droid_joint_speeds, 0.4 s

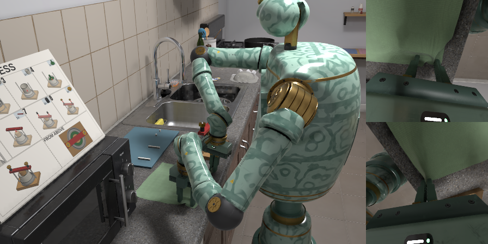R joints 99 6 -132 124 83 -69 72, 283 -59 21, 11 -4 -99, 94 -32 12, 4. L joints 35 36 -57 120 89 -126 1, 347 155 15, 6 -1 -100, -95 31 -6, 38. Torso joints 430. Base. Camera 128 1126 726, 20 -90 -39, -98 -21 -4

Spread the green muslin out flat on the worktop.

[-0.01, -0.04, 0.00, 0.04, -0.01, -0.03, 0.09, 0.85, 0.00, 0.00, 0.00, 0.00, 0.00, 0.00, 0.00, 0.65, 0.000, 0.000, 0.000, 0.000]
